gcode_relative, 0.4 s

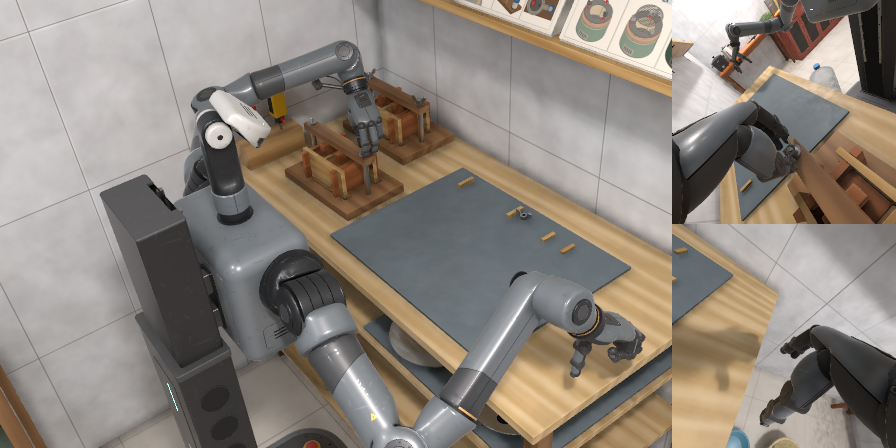R 466 -522 120, 0 0 -100, 98 -20 0, 90, tips 16 -8 123, 28 97 126, 6 101 125, -13 41 67. L 533 295 170, 0 -1 -100, 21 98 -1, 23, tips 17 -27 124, 25 -67 125, 6 -66 125, -13 -40 67. Base. Camera -337 -1099 1163, 38 70 -60, 83 -55 -12

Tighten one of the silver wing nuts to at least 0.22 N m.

T1 G91 G1 X0.0 Y0.0 Z0.0 A0.0 B0.0 C0.0 S90.7
T2 G91 G1 X0.4 Y0.3 Z0.9 A-0.3 B0.0 C11.9 S6.5
T2 M100 (thumb) -1.0 1.6 -0.4
T2 M100 (index) 0.0 -1.9 -0.2
